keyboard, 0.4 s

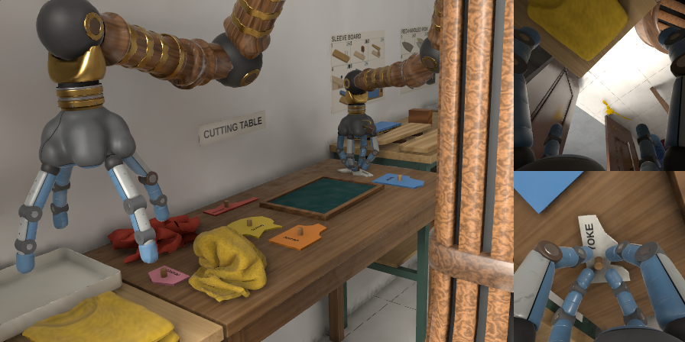R 317 487 1809, 0 100 0, -85 0 52, 32, tips 0 -26 179, 26 0 179, 0 26 179, -25 0 179. L -239 272 719, 0 100 0, 66 0 75, 195, tips 0 110 179, 110 0 179, 0 -110 179, -110 0 179. Base. Camera 514, -2 26 97, 100 6 0

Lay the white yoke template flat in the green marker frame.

R> f1 x11 thumb 0 7 0 index -5 0 0 middle 0 -6 0 ring 6 0 0
